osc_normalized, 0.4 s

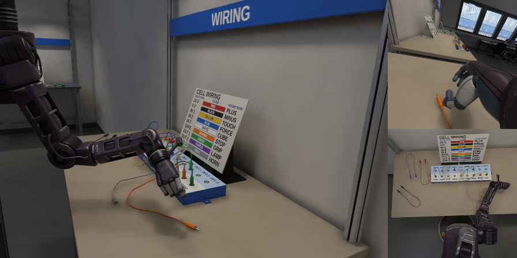R 475 -449 99, 42 -31 -85, -33 -93 18, 13, tips 15 21 91, 14 58 91, 5 36 62, -8 33 56, -18 33 50. Base. Camera 169 -1108 481, 43 87 -25, 90 -44 3

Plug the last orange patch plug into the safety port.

[-0.012, 0.093, -0.211, 0.137, -0.145, -0.515, 0.67, 0.000, 0.000, 0.000, 0.000, 0.000, 0.000, 0.000, 0.000, 0.000, 0.000, 0.000, 0.000, 0.000, 0.000, 0.000, 0.000, 0.000, 0.000]
